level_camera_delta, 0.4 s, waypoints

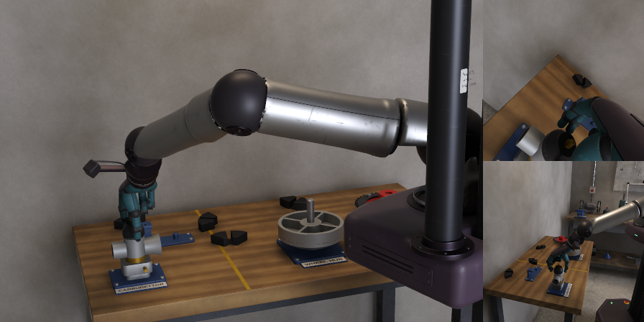R -251 631 1574, 1 100 -1, -34 1 94, 54, tips 15 12 125, 24 81 125, 7 81 125, -10 41 65, -21 39 59. Camera 1563, -1 30 95, 100 4 0

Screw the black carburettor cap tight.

R500500499501420500499t500500500i500500500m500500500r500499501l500500500
